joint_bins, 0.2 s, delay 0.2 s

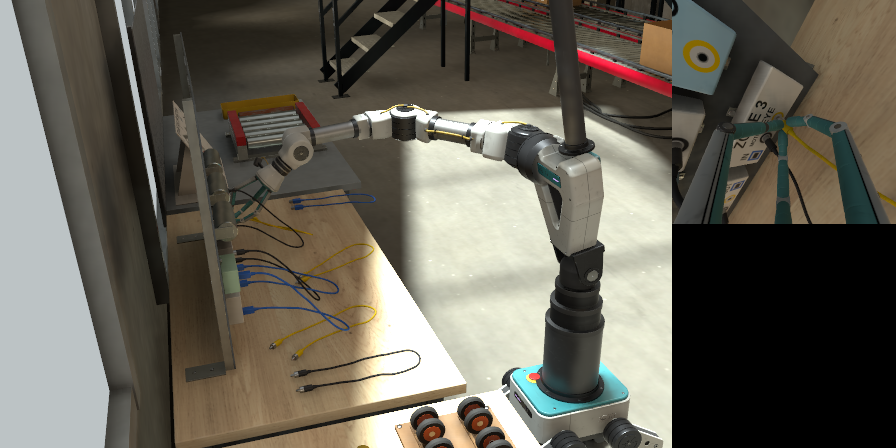R joints 108 52 -102 56 -87 38 6, 911 -441 92, 76 -1 -65, -65 1 -76, 7, tips 0 -7 197, 11 5 199, -11 4 199. Torso joints 210. Base. Camera 1005 1561 986, -18 -88 -43, -97 23 -7

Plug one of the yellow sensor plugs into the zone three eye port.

128 128 128 128 128 128 128 0 128 128 128 128 128 128 128 128 128 128 128 128 128
